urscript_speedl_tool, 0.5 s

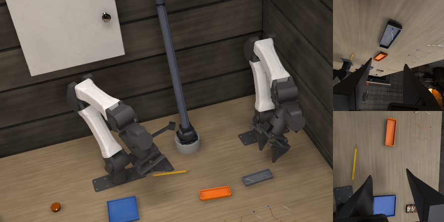R -129 1252 1226, 41 90 -11, 39 -28 -88, 75. L 224 1309 1293, -53 79 -30, 47 -1 -88, 71. Camera 1419, -7 64 77, 99 10 0

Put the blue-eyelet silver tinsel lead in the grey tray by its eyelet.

speedl(in_tool([0.000, 0.000, 0.000, 0.00, 0.00, 0.00]), a=5) # right
rq_move(0) # right
speedl(in_tool([-0.031, -0.002, -0.041, 0.00, 0.00, 0.00]), a=5) # left
rq_move(0) # left
